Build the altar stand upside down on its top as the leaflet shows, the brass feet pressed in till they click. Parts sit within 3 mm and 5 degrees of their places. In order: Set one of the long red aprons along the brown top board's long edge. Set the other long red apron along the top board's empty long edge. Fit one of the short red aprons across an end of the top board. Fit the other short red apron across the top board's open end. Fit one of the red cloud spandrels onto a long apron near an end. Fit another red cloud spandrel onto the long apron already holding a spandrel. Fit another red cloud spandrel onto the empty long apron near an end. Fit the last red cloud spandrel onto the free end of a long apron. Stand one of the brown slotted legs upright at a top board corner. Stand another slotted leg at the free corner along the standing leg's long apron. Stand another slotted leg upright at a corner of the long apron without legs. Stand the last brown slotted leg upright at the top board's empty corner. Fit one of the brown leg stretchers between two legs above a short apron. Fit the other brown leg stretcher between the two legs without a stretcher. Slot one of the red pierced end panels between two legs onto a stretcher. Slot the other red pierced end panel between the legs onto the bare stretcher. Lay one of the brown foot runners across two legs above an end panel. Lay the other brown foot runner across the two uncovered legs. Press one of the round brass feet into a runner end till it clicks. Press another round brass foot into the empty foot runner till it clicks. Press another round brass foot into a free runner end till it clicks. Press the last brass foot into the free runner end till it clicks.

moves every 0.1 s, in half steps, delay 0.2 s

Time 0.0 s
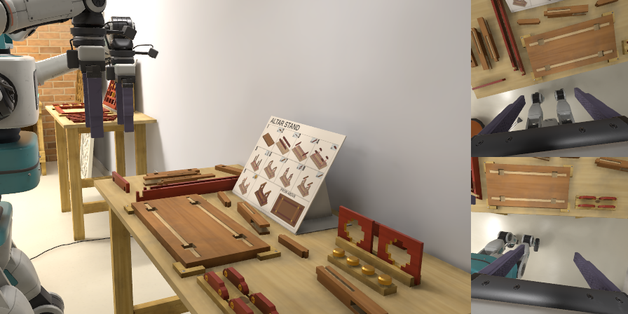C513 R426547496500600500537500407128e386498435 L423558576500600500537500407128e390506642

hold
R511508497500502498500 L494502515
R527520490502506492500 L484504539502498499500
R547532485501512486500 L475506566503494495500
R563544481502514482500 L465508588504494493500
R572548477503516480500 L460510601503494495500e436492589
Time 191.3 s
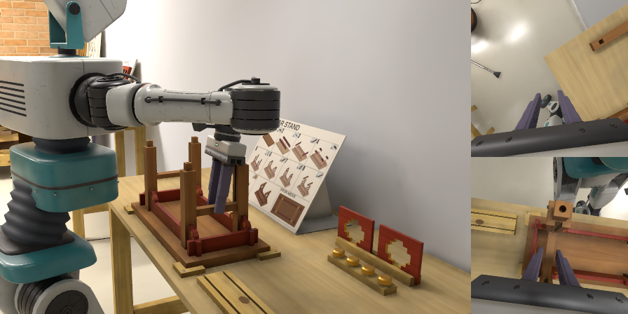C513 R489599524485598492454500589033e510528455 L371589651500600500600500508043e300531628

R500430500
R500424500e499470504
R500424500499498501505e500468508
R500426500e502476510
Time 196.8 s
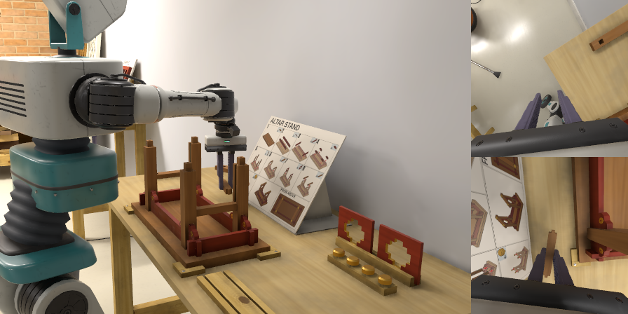C513 R494610622501600500401501484019e489535547 L371589651500600500600500508043e300531628

R510396507500538500500
R506394503500536500500
R499394496500536500500
R488398489500538500500
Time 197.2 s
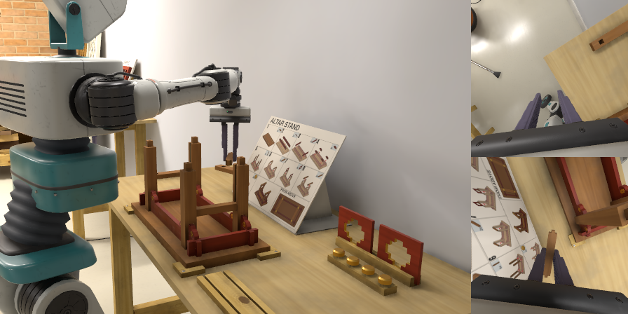C513 R496586624500600500401500513019e486523549 L371589651500600500600500508043e300531628

R476402479500538500500
R464406471499536501500
R453418460497536500500
R441434452499538501500
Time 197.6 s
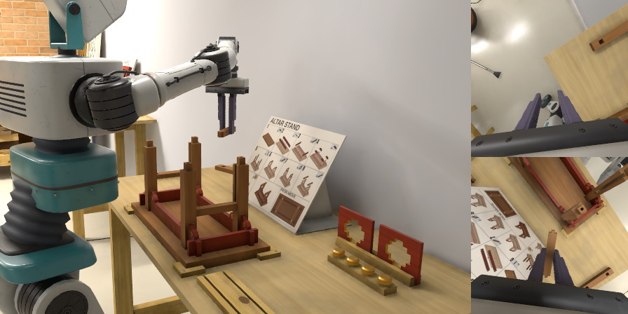C513 R491564619500600501409500541019e487511545 L371589651500600500600500508043e300531628

R430454443499538501500
R421474438499536501500
R418498438499536501500e525482463
R418516438499538501500
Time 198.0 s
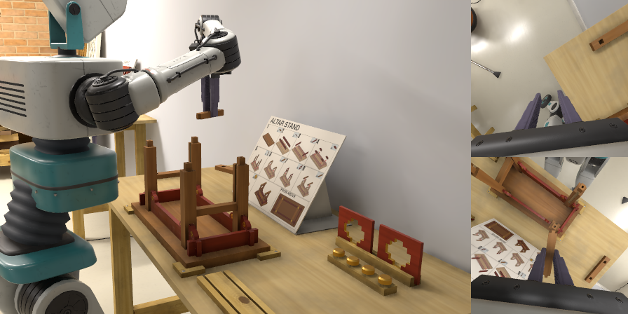C513 R477553607501600501424500565019e493504536 L371589651500600500600500508043e300531628

R421534438497538503500
R428546445499536504500
R444548460499530504500
R460540472499522501500
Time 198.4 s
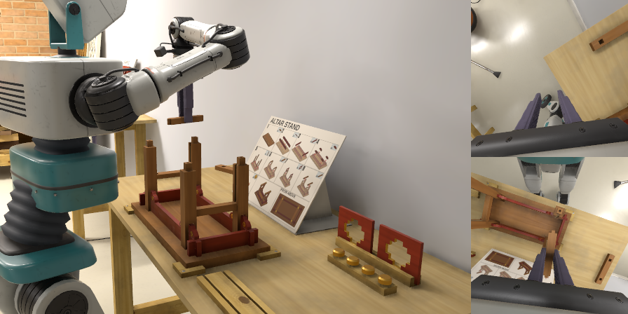C513 R460559594501600501445500584019e498503530 L371589651500600500600500508043e300531628

R480524486
R494508497499502501500
R500502500
hold
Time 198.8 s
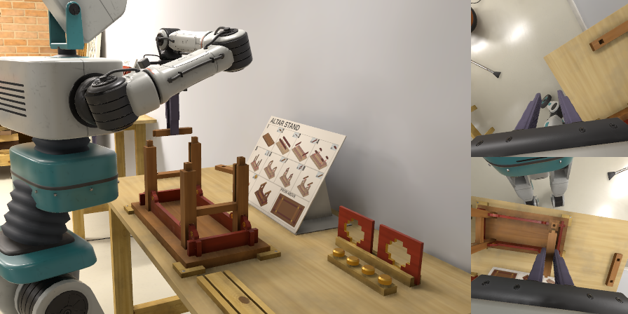C513 R455565591500600500454500589019e498504530 L371589651500600500600500508043e300531628

R500502500
R499510501
R499522501500502500500
R497528500
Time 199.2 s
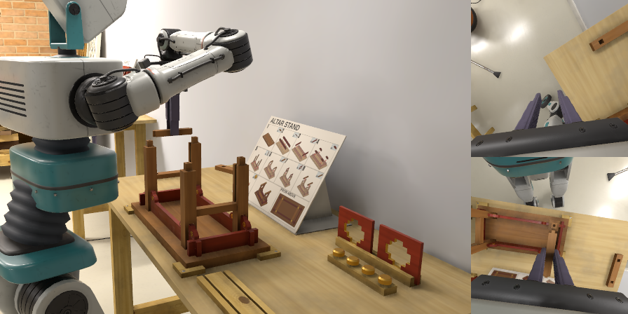C513 R454566591500600500454500589019e498505530 L371589651500600500600500508043e300531628

R499526499
R500518500
R500512500
R500506500
